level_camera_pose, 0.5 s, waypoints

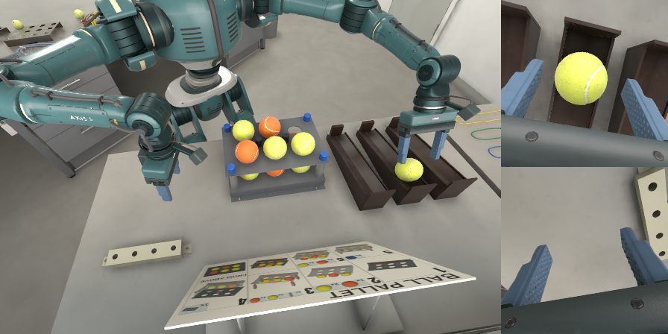R -219 465 326, -14 99 0, -4 0 -100, 70. L 412 493 404, 6 90 -43, -99 0 -14, 80. Base. Camera 626, -4 79 62, 100 6 0
R445616331486599500496500400070 L603623351506590457401500486080 B500500500

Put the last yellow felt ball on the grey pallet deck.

L603637350505590457401500487080
